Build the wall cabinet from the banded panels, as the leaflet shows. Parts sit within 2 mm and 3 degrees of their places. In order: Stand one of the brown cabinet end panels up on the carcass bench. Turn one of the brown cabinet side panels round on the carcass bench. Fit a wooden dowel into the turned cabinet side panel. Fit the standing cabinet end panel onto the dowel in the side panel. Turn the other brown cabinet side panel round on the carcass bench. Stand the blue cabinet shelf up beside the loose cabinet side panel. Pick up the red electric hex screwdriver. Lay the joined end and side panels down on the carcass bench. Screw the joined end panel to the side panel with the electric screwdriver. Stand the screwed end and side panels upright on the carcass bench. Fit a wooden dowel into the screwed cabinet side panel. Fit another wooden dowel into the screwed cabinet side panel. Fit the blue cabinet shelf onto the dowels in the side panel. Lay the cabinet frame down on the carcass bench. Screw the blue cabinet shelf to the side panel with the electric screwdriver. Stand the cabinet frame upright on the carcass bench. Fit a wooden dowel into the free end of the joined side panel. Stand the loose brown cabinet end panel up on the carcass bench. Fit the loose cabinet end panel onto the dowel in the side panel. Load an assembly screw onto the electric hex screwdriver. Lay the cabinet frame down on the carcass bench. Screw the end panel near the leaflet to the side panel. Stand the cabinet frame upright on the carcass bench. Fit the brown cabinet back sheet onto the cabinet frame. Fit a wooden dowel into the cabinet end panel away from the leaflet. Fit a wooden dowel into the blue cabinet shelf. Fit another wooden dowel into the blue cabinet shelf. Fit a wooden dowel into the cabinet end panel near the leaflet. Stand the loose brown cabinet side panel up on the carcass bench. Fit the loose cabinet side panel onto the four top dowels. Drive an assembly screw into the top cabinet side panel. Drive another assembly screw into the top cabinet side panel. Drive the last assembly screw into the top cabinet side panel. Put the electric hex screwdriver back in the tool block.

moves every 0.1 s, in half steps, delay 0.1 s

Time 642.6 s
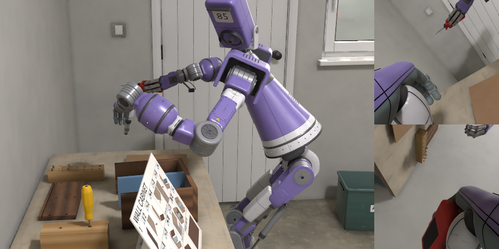C517 R455634830411528536462499407033t498522621i524565624m505574626r486567622e566618879 L442642697485596526526529408046t515484624i521423625m504423625r488423622e515636646

R494442542492532502500 L520522400479504507500
R491438546492532502500 L519524395479504507500
R492440543492532502500 L519526398479502507500
R492440543492532502500 L518526396479502507500
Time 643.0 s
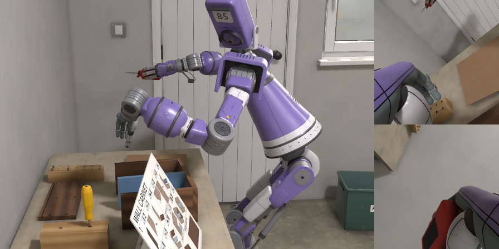C517 R454621840422529555441492420033t498522621i524565624m505574626r486567622e563618879 L446647674480597512523517404046t515484624i521423625m504423625r488423622e524633640

R492440543492532502500 L519526398479502507500
R493440545492532502500 L517536408481502506500
R493444541492530502500 L514550426484502504500
R493456532495524503500 L506550458
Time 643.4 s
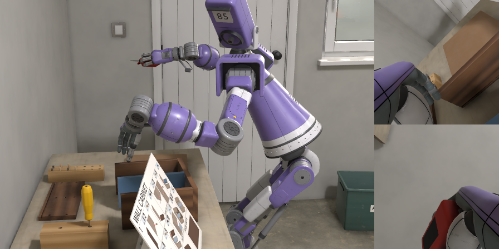C517 R453608851436533570424487437033t498522621i524565624m505574626r486567622e554621878 L449654651474597498520504402046t515484624i521423625m504423625r488423622e530633638

R494468522497516502500 L503542485
R499484510498508501500 L502524499498500501500
L500508500
hold
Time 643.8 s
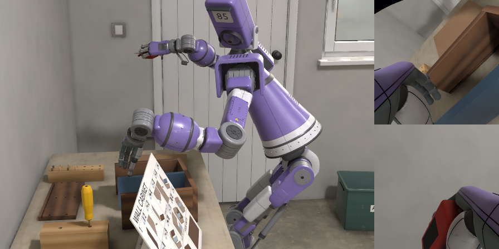C517 R452602856446535576416484448033t498522621i524565624m505574626r486567622e547621876 L450663646473596495520500402046t515484624i521423625m504423625r488423622e532636639

R500500500
hold
Le509478488
Le517456477
Le517450477
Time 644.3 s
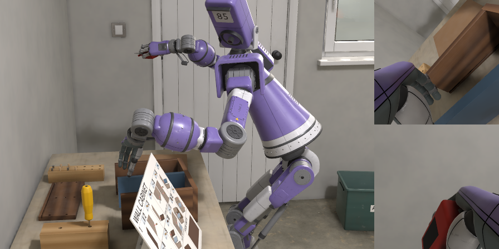C517 R452602856446534577416484448033t498522621i524565624m505574626r486567622e547622876 L450663646473596494520500402046t515484624i521423625m504423625r488423622e533634638

Le513450479
Le511452482
Le507458487
Le508456489
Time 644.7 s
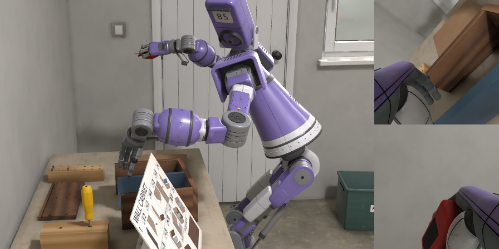C517 R452602856446534577416484448033t498522621i524565624m505574626r486567622e547622876 L450663646473596494520500402046t515484624i521423625m504423625r488423622e536623633

Le504460491
Le503466494
Le497470495
Le500470496
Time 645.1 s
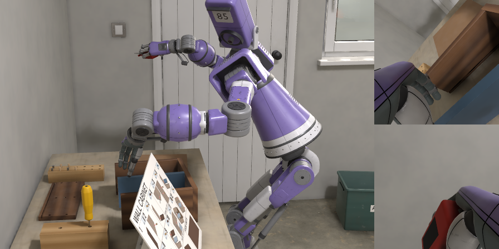C517 R452602856446534577416484448033t498522621i524565624m505574626r486567622e547622876 L450663646473596494520500402046t515484624i521423625m504423625r488423622e537614631

hold
Le501480497
hold
hold
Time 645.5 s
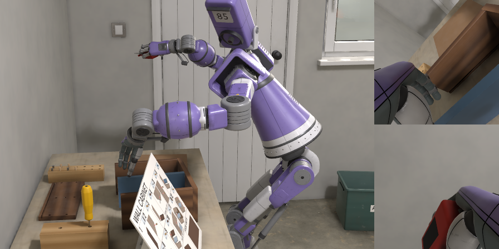C517 R452602856446534577416484448033t498522621i524565624m505574626r486567622e547622876 L450663646473596495520500402046t515484624i521423625m504423625r488423622e537609631

hold
hold
L502520499t500496500i500504500m500504500r500504500
L502542499t500495500i500505500m500505500r500505500
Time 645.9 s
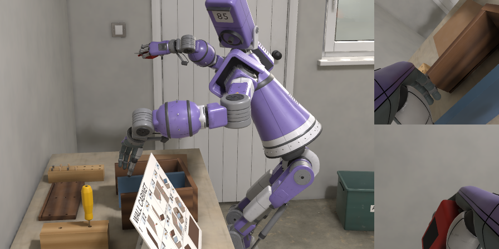C517 R452602856446534577416484448033t498522621i524565624m505574626r486567622e547621876 L450663646473596495520500402045t515483624i521423625m504423625r488423622e537609631

L502552499m500505500r500505500
L500556500t500494499i500502500m500501500
L500548500500500500500t501483496i500509498m500505498
L502536499t500497500i500502500m500502500
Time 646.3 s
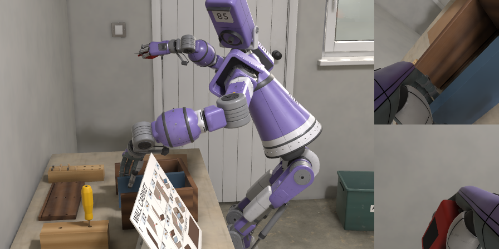C517 R452602856446534577416484448033t498522621i524565624m505574626r486567622e547621876 L450675646473596495520500402033t515476624i521429625m504428625r488428622e535608631

L502520499t500505501i500498500m500500501
Lm500498501
Li500498501
hold
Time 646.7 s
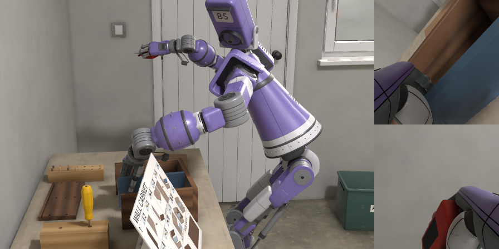C517 R452602856446534577416484448033t498522621i524565624m505574626r486567622e547621876 L451678646473596495520500402033t515477624i521429625m504429625r488428622e533608631

Lt500497500i500501500m500503500r500503500
Lt500495500i500506500m500505500r500505500
Lt500495500m500505500r500505500
Lt500496500i500505500m500505500r500505500
Lt500496500i500506500m500505500r500505500
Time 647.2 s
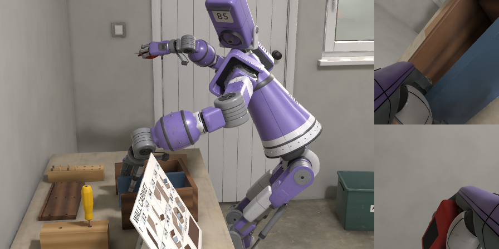C517 R452602856446534577416484448033t498522621i524565624m505574626r486567622e547621876 L451678646473596495520500402025t515473624i521433626m504433625r488433622e534608631

Lt500496500i500506500m500505500r500505500
Lt500496500i500506500m500505500r500505500
Lt500496500i500506500m500505500r500505500
Lt500496500i500501499m500501499r500505500
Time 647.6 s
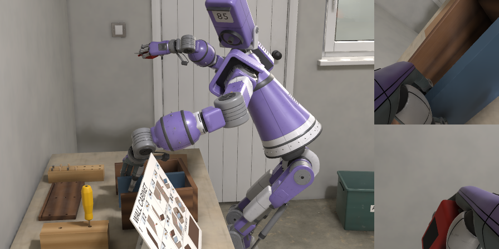C517 R452602856446534577416484448033t498522621i524565624m505574626r486567622e547621876 L451678646473596495520500402015t515469624i521439626m504439626r488439622e534608631

Lt500496499i500504498m500502499r500501499
Lt501486496i499509497m500504498r500503499
Lt502479492i499514495m500507497r500504498
Lt502478491i499515495m500507497
L499500498t502477491i499516494m500508497
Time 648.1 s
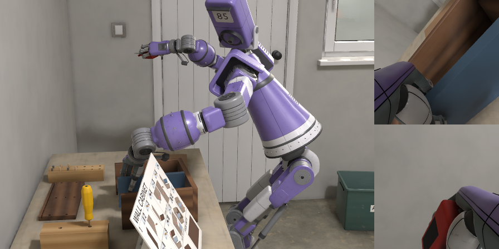C517 R452602857446534577416484448033t498522621i524565624m505574626r486567622e547621876 L451678646473596495520500402011t515467624i521441626m504441625r487441622e533608631

hold
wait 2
L484500495
L468500493
L458498491
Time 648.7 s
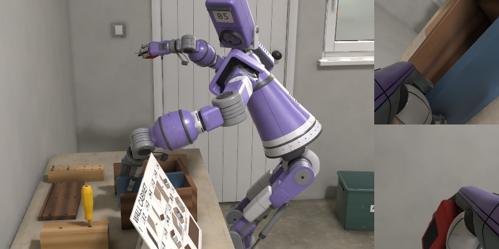C517 R453602856446534577416483448033t498522621i524565624m505574626r486567622e547621876 L449678645473596495520500402010t515467624i521442626m504441625r487441621e532607631

L457498492
L457498492
L459498493
L469488494500498500500
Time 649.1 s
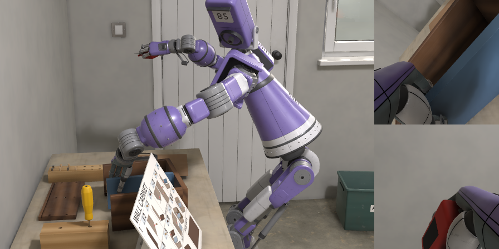C517 R452602856446534577416484448033t498522621i524565624m505574626r486567622e547621876 L440678643474596495520500402010t516467624i521442626m504442625r487442621e520601634

L485478497501498497500
L501466502502500495500
L514452504501500493500
L522444506502500492500
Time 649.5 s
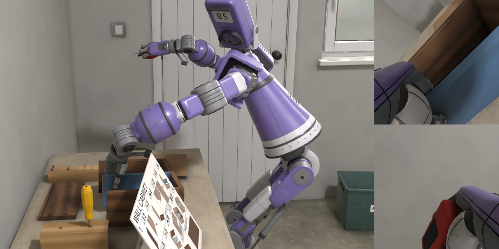C517 R452602856446534577416484448033t498522621i524565624m505574626r486567622e547622876 L439674643477597495520500402011t516467624i521441626m504442625r487442621e516599636

L529440507502500492500
L534442508503500489500t500476491m501505498r501501500
L540442510502500487500
L542446509502500487500
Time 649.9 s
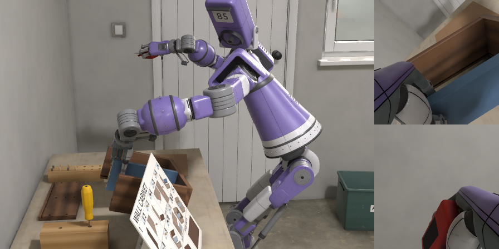C517 R452602856446534577416484448033t498522621i524565624m505574626r486567622e547621876 L446662644484599497520500402010t516467624i521441626m504442625r488442621e525601633

L544450510502500487500
L547454510502500487500e533522493
L552456510502500487500e534520495
L554462511502500487500
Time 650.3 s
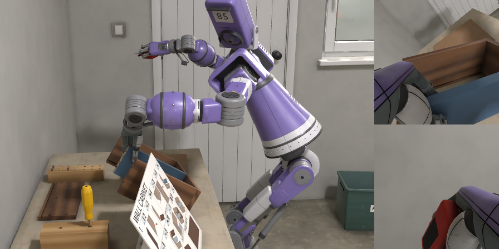C517 R452602856446534577416484448033t498522621i524565624m505574626r486567622e547621876 L456652647492600498520500402010t516467624i520441626m505442625r488442621e532607631

L557466512504500486500
L557470512504500486500
L559474511502500487500
L561478511502500487500
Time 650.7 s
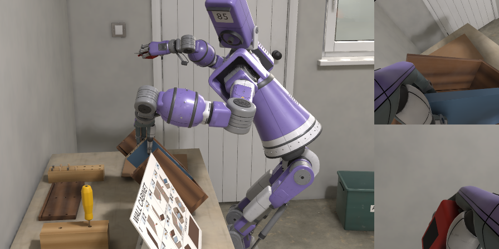C517 R452602856446534577416484448033t498522621i524565624m505574626r486567622e547622876 L468646649500600500521500402010t516467624i520441626m505442625r488442621e539613631

L562482513503500489500
L564486512
L567490513e548532508
L568494515499500510500e564536512
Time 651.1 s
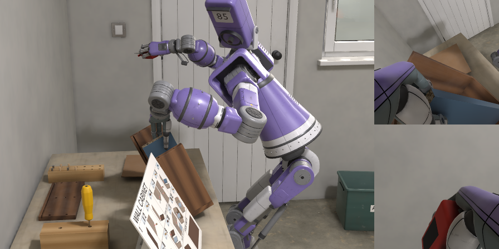C517 R452602856446534577416484448033t498522621i524565624m505574626r486567622e547622876 L482643652505600501521500402010t516467624i520441626m505442625r488443621e547620632

L569498516495502524500e584538519
L570502514493502529500e597532526
L567504513495500528500e595532534
L552504512497500523500t499477490e574532534
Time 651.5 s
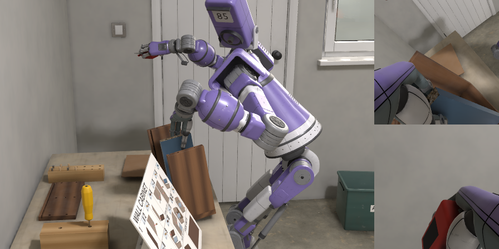C517 R452602856446534577416484448033t498522621i524565624m505574626r486567622e547621876 L496644655488599497521499402011t516467624i520441626m505442625r488442621e565628636

Rm500481493 L537502509498502517500e554518527
L526502506498502513500e546504520
L524500505499500510500e538500518
L524500505498500508500
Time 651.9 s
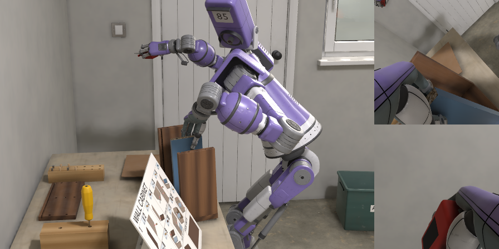C517 R452602856446534577416484448033t498522621i524565624m507574626r486567622e547622876 L503646656475597495520500402010t515467624i521441626m505441625r488442621e579633643

L522500506498500508500
L514498504498500505500
L505496502
hold
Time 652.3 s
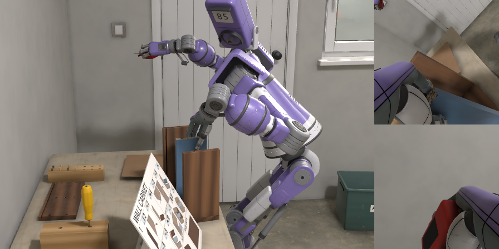C517 R452602856446534577416484448033t498522621i524565624m507574626r486567622e547622876 L507646657470595494520500402011t515467624i521441626m505441625r488442621e584635647

hold
L500500500t500488496i500508497m500503499r500501500
Lt500501500i500501500m500501500r500501500
Li500499500m500499500r500499500
Lt500501500i500498500m500498500r500498500
Lt500501500i500498500m500497500r500497500
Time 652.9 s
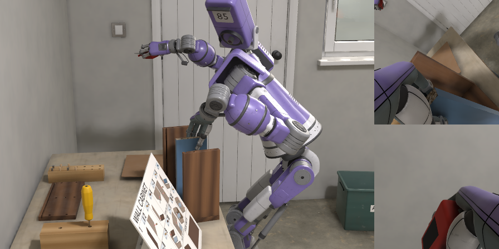C517 R452602856446534577416484448033t498522621i524565624m507574626r486567622e547622876 L507646657470595494520500402014t516469624i521439626m505440625r488441622e584635647

Lt500502500i500497500m500497500r500496500
Lt500508500i500491500m500492500r500491500
Lt500509500i500489499m500490500r500488500
Li500492499
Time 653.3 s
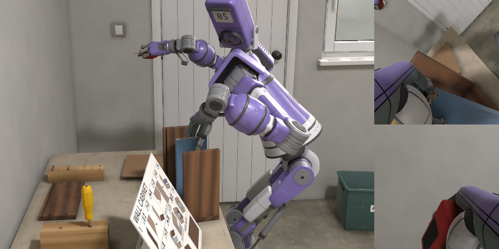C517 R452602856446534577416484448033t498522621i524565624m507574626r486567622e547622876 L507646657470595494520500402025t515474624i521433626m505434625r488434622e584635647

hold
hold
hold
Lm499499500
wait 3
L502480499t500502500i500498500m500498500r500498500
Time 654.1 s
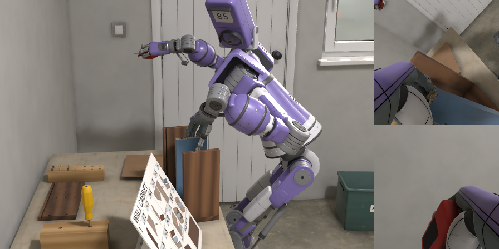C517 R452602856446534577416484448033t498522621i524565624m507574626r486567622e547622876 L507646657470595494520500402037t515479624i521427625m504427625r488427622e584635647

L502458499
L500440500i500499500
L498430501503498498500
L498432505511494496500
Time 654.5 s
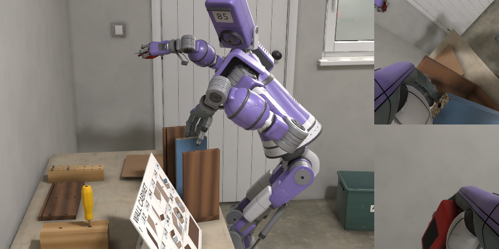C517 R452602856446534577416484448033t498522621i524565624m507574626r486567622e547622876 L507638657470595494521500402040t515480624i521426625m504426625r488425622e582632644

L496442509521490493500
L497450511526486490500
L497454511528484489500e491478489
L495458512529486491500e498480492
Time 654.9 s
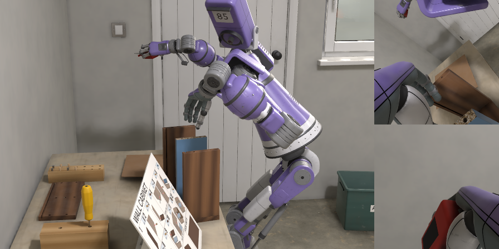C517 R452602856446534577416484448033t498522621i524565624m507574626r486567622e547622876 L506625659475597505528512405040t515481624i521426625m504425625r488425622e576627639

L495460512527486492500e494486494
L498470508521488493500
L498480505515492494500
L499490503
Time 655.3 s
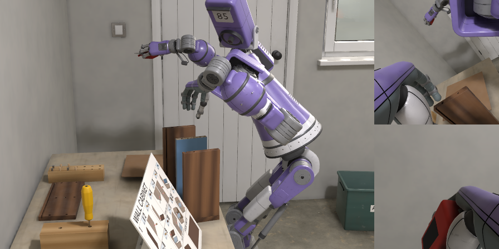C517 R452602856446534577416484448033t498522621i524565624m507574626r486567622e547621876 L506616662481596521539527412040t515481624i521426625m504425625r488425622e576624638

hold
Rt512548479m498481493
hold
hold
B496496500
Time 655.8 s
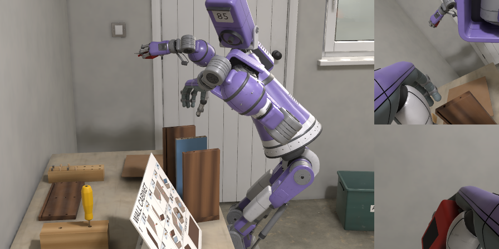C517 R452602856446534577416484448033t498522621i524565624m506574626r486567622e547621876 L506615663482595524540530413040t515481624i521426625m504425625r488425622e575624638

B490489501
B483481502
B477474502
B474470502
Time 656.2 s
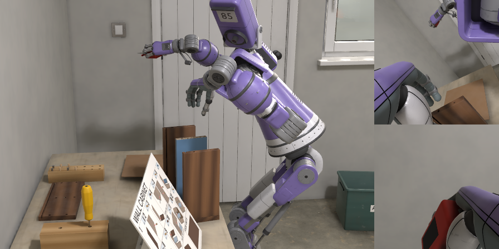C517 R458602861445534576416484448033t498522621i524565624m506574626r486567622e552621880 L512615667482595524541530414040t515481624i521426625m504425625r488425622e580624641

B473469502
B474471503
L499500498502500499500 B476473503
B481478502
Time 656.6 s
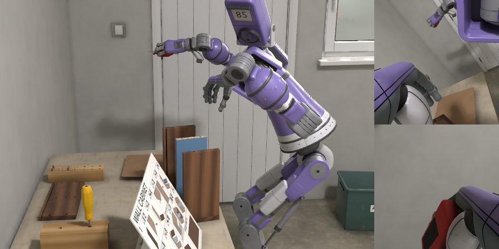C517 R471602871445534576417484447033t498522621i524565624m506574626r486567622e565621891 L527615678481595524541530414040t515481624i521426625m504425625r488425622e595624652

B487486501
B494494500
hold
hold
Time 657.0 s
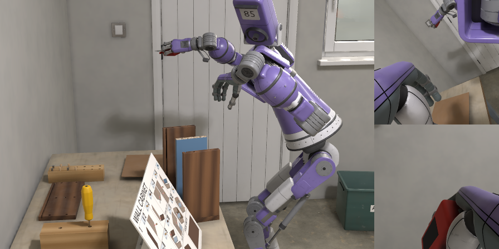C517 R477602875444534576417483447033t498522621i524565624m506574626r486567622e572621896 L533615683481595524542530414040t515481624i521426625m504425625r488425622e603624658

hold
hold
hold
hold
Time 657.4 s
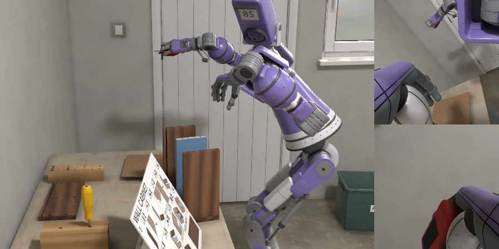C517 R476602875445534576417484447033t498522621i524565624m506574626r486567622e571621896 L532615682482595524542530414040t515481624i521426625m504425625r488425622e602624658

L498512517505500502500
L495528537513500502500
L492542557519502501500
L489554572524502503500
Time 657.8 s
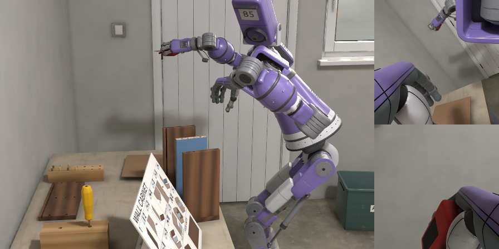C517 R476602875445534576417484447033t498522621i524565624m506574626r486567622e571621896 L532619688481593530541536416040t515481624i521426625m504425625r488425622e604626659

L487560580527502504500e527544533
L487560582527502504500e524542535
L487562585529502503500e520546537
L487564585530502504500e517548541
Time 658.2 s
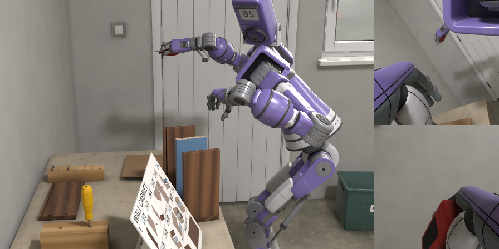C517 R476602875445534576417484447033t498522621i524565624m506574626r486567622e571621896 L529632706480585549539552424040t515481624i521426625m504425625r488425622e609636666

L488564586530502504500
L487564585527502504500
L487564585527502504500
L487566585527502504500
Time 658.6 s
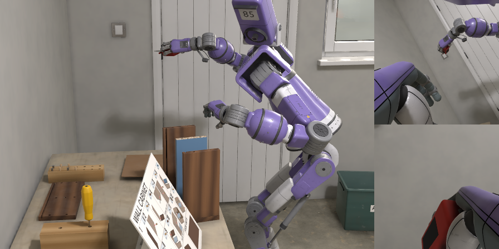C517 R476602875445534576417484447033t498522621i524565624m506574626r486567622e571621896 L526645726479572566536569437040t515481624i521426625m504425625r488425622e611646675

L486564583527500504500
L485564586527500504500
L481562587522504499500
L474556587514508497500
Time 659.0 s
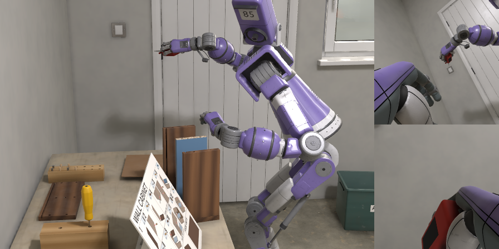C517 R476602875445534576417484447033t498522621i524565624m506574626r486567622e571622896 L522658746479556580534581452040t515481624i521426625m504425625r488425622e611659688

L464550588502510492500
L455542588493514488500
L449528578484518484500
L446520568476518481500
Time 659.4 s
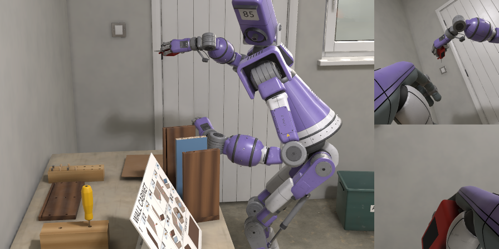C517 R476602875445534576417484447033t498522621i524565624m506574626r486567622e571622896 L514668765491556582535579450040t515481624i521426625m504425625r488425622e597668693

L445516562473518480500
L444514560472518481500
L446514559472518481500
L445514562472518481500
